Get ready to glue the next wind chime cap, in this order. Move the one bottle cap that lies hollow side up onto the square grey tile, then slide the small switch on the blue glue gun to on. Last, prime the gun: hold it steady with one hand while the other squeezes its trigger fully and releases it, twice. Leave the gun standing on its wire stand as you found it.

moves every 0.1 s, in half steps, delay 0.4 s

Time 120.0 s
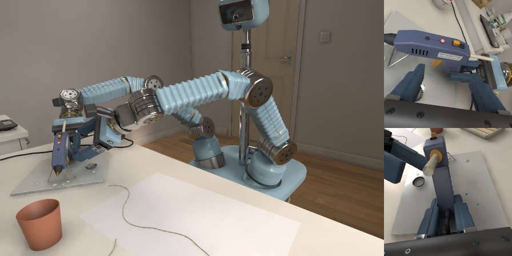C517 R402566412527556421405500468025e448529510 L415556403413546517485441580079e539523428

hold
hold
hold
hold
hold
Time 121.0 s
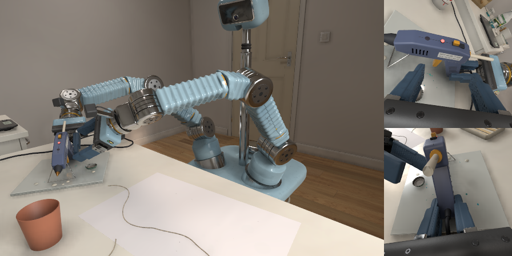C517 R402566412527556421405500468025e448529510 L415556403413546517485441580079e539523428

hold
hold
hold
hold
hold
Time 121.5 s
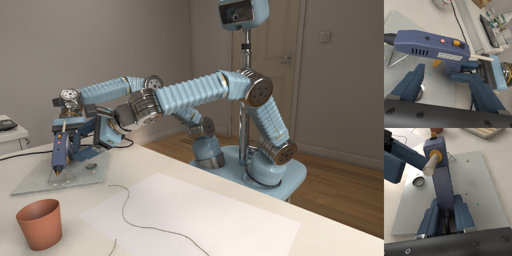C517 R402566412527556421405500468025e448529510 L415556403413546517485441580079e539523428

hold
hold
hold
hold
hold
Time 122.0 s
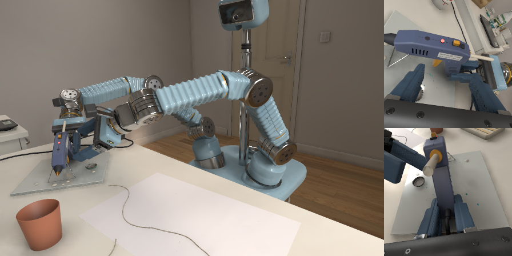C517 R402566412527556421405500468025e448529510 L415556403413546517485441580079e539523428

hold
hold
hold
hold
hold
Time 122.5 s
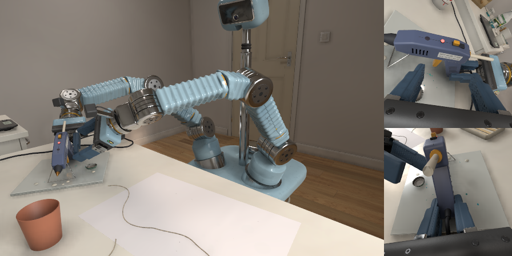C517 R402566412527556421405500468025e448529510 L415556403413546517485441580079e539523428

hold
hold
hold
hold
hold
